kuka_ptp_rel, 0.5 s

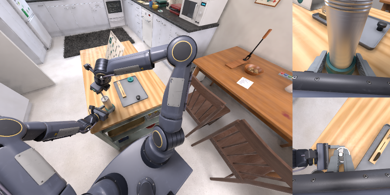R joints 17 26 50 103 128 -48 29, 510 -79 223, 45 21 -87, 43 -90 0, 9. L joints -6 60 2 107 118 39 3, 511 -77 28, 39 -83 -41, -91 -42 -1, 65. Torso joints 456. Base. Camera 30 -48 681, 45 -38 -81, -64 -77 0

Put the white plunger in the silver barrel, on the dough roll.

R: PTP_REL {A1 0.10, A2 -0.03, A3 0.05, A4 0.04, A5 0.09, A6 0.01, A7 -0.09}
R: GRIP(23.3)
L: GRIP(55.3)
